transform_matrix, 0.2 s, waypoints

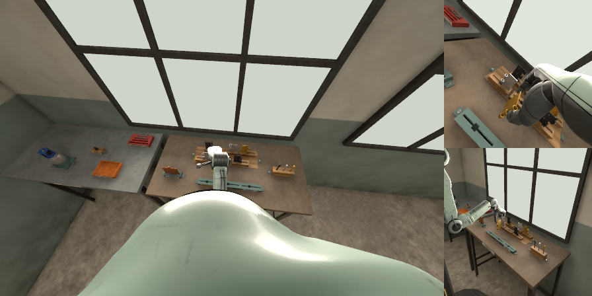R 545 -40 993, 0 6 -100, 100 -5 0, 34, tips 19 18 148, 19 90 150, 8 54 76, -14 51 67. Base. Camera 100 -14 1795, 55 -11 -83, -19 -98 0
matrix: 0.055 0.998 0.004 0.545 0.997 -0.055 0.061 -0.040 0.061 0.000 -0.998 0.993; gripper: 0.034; thumb: 0.019 0.018 0.148; index: 0.019 0.090 0.150; middle: 0.008 0.054 0.076; ring: -0.014 0.051 0.067
base: 0.000 0.000 0.000

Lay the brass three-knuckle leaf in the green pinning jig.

matrix: -0.501 0.864 -0.040 0.525 0.863 0.503 0.053 -0.009 0.067 -0.008 -0.998 0.992; gripper: 0.020; thumb: 0.020 0.025 0.148; index: 0.020 0.082 0.149; middle: 0.008 0.053 0.077
base: 0.000 0.000 0.001
